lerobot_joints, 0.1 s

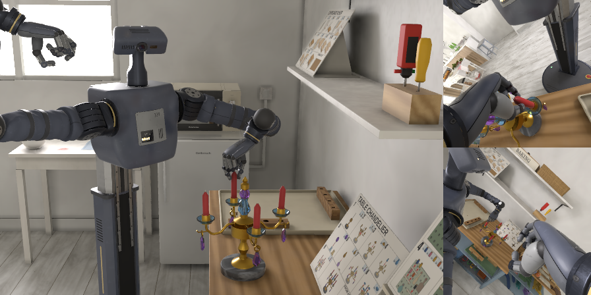R joints 122 83 -40 93 142 -113 -3, 219 -381 689, 17 30 -94, 47 81 34, 13, tips 18 27 107, 18 67 108, 6 43 74, -10 40 66, -22 39 60. L joints 62 52 -56 118 110 -87 -56, 376 146 288, 3 0 -100, 48 88 2, 6, tips 15 -32 124, 15 -61 125, 6 -45 63, -10 -43 56, -22 -42 50. Torso joints 748. Base. Camera 1444 -1075 829, -65 71 -26, 73 68 1
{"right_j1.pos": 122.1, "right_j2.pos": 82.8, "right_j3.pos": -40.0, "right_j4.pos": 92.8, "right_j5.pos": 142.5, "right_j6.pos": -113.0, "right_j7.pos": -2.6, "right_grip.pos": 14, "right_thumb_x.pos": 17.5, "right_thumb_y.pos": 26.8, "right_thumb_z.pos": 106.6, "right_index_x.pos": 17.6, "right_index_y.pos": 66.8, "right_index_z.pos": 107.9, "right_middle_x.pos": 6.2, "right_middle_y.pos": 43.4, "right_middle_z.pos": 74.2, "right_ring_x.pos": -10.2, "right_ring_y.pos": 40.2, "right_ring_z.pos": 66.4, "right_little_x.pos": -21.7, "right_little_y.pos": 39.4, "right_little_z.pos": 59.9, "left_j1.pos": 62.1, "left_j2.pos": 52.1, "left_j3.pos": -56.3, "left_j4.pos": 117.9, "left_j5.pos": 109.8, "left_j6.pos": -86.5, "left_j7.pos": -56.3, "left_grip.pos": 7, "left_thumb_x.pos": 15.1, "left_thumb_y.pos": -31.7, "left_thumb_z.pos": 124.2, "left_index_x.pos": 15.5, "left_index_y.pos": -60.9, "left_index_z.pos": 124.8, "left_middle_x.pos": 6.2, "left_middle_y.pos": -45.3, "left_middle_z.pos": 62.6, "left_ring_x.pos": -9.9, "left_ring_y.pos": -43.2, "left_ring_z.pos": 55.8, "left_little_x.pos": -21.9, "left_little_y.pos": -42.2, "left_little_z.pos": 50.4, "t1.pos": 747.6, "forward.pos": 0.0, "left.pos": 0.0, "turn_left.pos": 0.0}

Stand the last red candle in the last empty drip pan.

{"right_j1.pos": 122.1, "right_j2.pos": 82.8, "right_j3.pos": -40.0, "right_j4.pos": 92.8, "right_j5.pos": 142.5, "right_j6.pos": -113.0, "right_j7.pos": -2.6, "right_grip.pos": 14, "right_thumb_x.pos": 17.5, "right_thumb_y.pos": 26.7, "right_thumb_z.pos": 106.8, "right_index_x.pos": 17.6, "right_index_y.pos": 66.7, "right_index_z.pos": 107.8, "right_middle_x.pos": 6.2, "right_middle_y.pos": 43.4, "right_middle_z.pos": 74.3, "right_ring_x.pos": -10.2, "right_ring_y.pos": 40.2, "right_ring_z.pos": 66.0, "right_little_x.pos": -21.4, "right_little_y.pos": 39.4, "right_little_z.pos": 60.0, "left_j1.pos": 61.5, "left_j2.pos": 52.2, "left_j3.pos": -56.6, "left_j4.pos": 118.0, "left_j5.pos": 109.3, "left_j6.pos": -86.1, "left_j7.pos": -56.7, "left_grip.pos": 0, "left_thumb_x.pos": 16.8, "left_thumb_y.pos": -46.0, "left_thumb_z.pos": 120.0, "left_index_x.pos": 17.5, "left_index_y.pos": -46.6, "left_index_z.pos": 119.8, "left_middle_x.pos": 6.2, "left_middle_y.pos": -45.3, "left_middle_z.pos": 62.5, "left_ring_x.pos": -10.0, "left_ring_y.pos": -43.5, "left_ring_z.pos": 55.6, "left_little_x.pos": -21.5, "left_little_y.pos": -42.2, "left_little_z.pos": 50.3, "t1.pos": 747.6, "forward.pos": 0.1, "left.pos": 0.1, "turn_left.pos": 0.0}
